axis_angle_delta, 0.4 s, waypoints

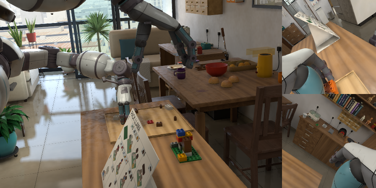R 602 -348 502, 0 0 -100, 100 0 0, 119, tips 21 -14 152, 30 130 154, 6 130 155. L 570 307 97, -1 -1 -100, 4 100 -1, 26, tips 21 -33 153, 33 -79 154, 9 -80 154. Base. Camera 391 -1149 684, 17 94 -30, 98 -21 -7

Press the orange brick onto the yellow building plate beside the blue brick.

right position: 0.0 0.0 0.0; rotation: 0.92 -0.35 0.17 0.1; thumb: 0.0 0.0 0.0
left position: 10.2 -10.7 4.0; rotation: -0.12 0.26 0.96 0.5; gripper: 1.1; thumb: 0.3 -2.7 -0.8; index: -0.2 1.4 -0.5; middle: -0.1 1.2 -0.5
base: 0.0 0.0 0.0
